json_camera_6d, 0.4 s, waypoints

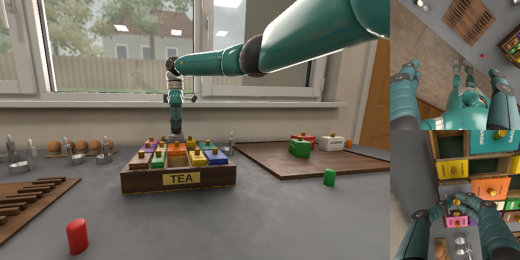R -73 -4 569, 0 99 13, 11 13 -98, 3, tips 0 -11 145, 12 9 146, -12 10 146. L -377 -218 36, 0 99 16, 69 -12 71, 126, tips 0 75 145, 12 -74 147, -12 -74 147. Base. Head -46 9. Camera 206, 0 -99 -16
{"right": {"position": [-0.073, -0.004, 0.569], "rotation": [0.993, -0.019, 0.113, 0.115, 0.131, -0.985], "gripper": 0.003, "thumb": [0.000, -0.011, 0.145], "index": [0.012, 0.009, 0.146], "middle": [-0.012, 0.010, 0.146]}, "left": {"position": [-0.377, -0.218, 0.036], "rotation": [-0.719, -0.110, 0.686, 0.695, -0.115, 0.710], "gripper": 0.126, "thumb": [0.000, 0.075, 0.145], "index": [0.012, -0.074, 0.147], "middle": [-0.012, -0.074, 0.147]}, "base": [0.000, 0.000, 0.000], "head": [-0.801, 0.161]}

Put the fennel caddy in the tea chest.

{"right": {"position": [-0.073, 0.021, 0.575], "rotation": [0.993, -0.014, 0.114, 0.115, 0.109, -0.987], "gripper": 0.000, "thumb": [0.000, -0.005, 0.142], "index": [0.012, 0.005, 0.144], "middle": [-0.012, 0.006, 0.144]}, "left": {"position": [-0.377, -0.218, 0.036], "rotation": [-0.719, -0.110, 0.686, 0.695, -0.115, 0.710], "gripper": 0.126, "thumb": [0.000, 0.075, 0.145], "index": [0.012, -0.074, 0.147], "middle": [-0.012, -0.074, 0.147]}, "base": [0.000, 0.000, 0.000], "head": [-0.801, 0.161]}
